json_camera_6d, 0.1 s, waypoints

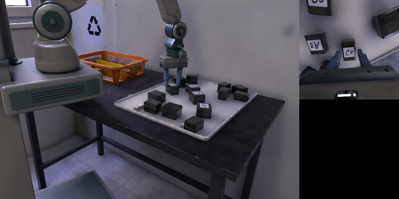R 98 -71 1042, -3 92 38, -93 12 -36, 48. Base. Camera 379, 3 -92 -38
{"arm": {"position": [0.098, -0.071, 1.042], "rotation": [0.374, 0.362, -0.854, -0.927, 0.119, -0.355], "gripper": 0.048}, "base": [0.000, 0.000, 0.000]}

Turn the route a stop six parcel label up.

{"arm": {"position": [0.125, -0.141, 1.051], "rotation": [0.531, 0.185, -0.827, -0.845, 0.182, -0.502], "gripper": 0.048}, "base": [0.000, 0.000, 0.000]}
